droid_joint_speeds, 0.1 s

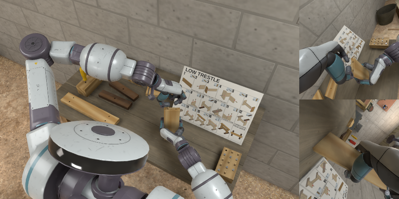R joints 50 41 -49 128 19 -17 -66, 635 43 126, 95 30 -1, -30 95 -1, 25, tips 22 28 150, 30 80 151, 6 66 152. L joints 146 48 -107 128 80 -53 44, 602 37 278, 0 0 -100, -75 66 0, 6, tips 24 -39 131, 27 -78 135, 9 -54 93. Torso joints 409. Base. Camera -73 -300 1222, 53 36 -77, 51 -86 -4

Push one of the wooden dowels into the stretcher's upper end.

[0.01, 0.00, 0.00, 0.00, 0.00, 0.00, 0.00, 0.92, 0.000, 0.000, 0.000, 0.000, 0.000, 0.000, 0.000, 0.000, 0.000, -0.06, 0.01, -0.02, 0.01, -0.09, 0.02, 0.03, 0.94, 0.000, 0.000, 0.000, 0.000, 0.000, 0.000, 0.000, 0.000, 0.000, -0.001, 0.000, 0.000, 0.00]
